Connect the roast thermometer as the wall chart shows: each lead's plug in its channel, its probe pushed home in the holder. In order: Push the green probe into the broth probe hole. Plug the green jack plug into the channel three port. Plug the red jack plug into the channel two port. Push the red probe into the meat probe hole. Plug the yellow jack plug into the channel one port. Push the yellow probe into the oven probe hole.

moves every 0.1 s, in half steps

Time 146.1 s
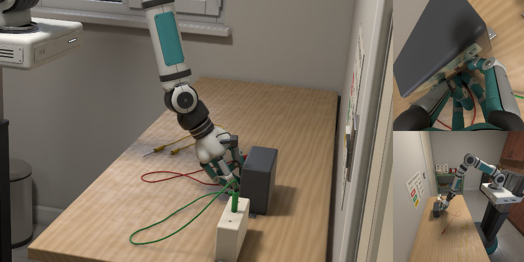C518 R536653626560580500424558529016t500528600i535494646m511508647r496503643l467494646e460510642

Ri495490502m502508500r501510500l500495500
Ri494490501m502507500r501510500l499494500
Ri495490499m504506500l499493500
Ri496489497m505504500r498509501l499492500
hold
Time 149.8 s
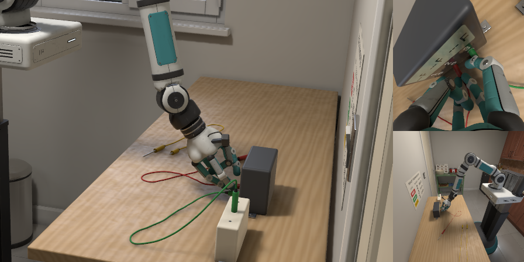C518 R531654627561580500424558529021t500529600i533489647m509511651r492511651l467489647e459509641

hold
R506494498
hold
hold
R509494495
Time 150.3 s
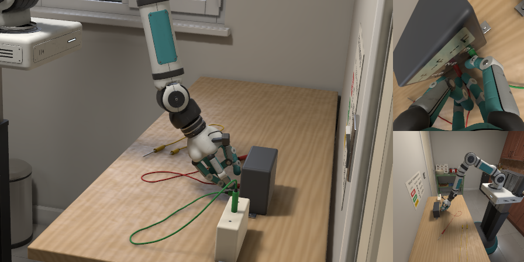C518 R531653627560580500424558529022t500528600i533489647m509511651r492511651l467489647e459508641

R512492496
R515490496
R516490495
R518492493m492493495
R521492494m492492495r508492495
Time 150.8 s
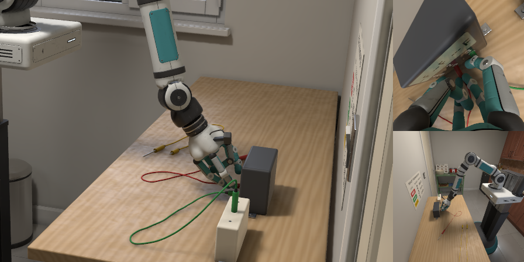C518 R532652626560580501423557529025t500528600i533489647m509514652r492514652l467489647e459508641

Rm492490495
hold
hold
hold
R504498499
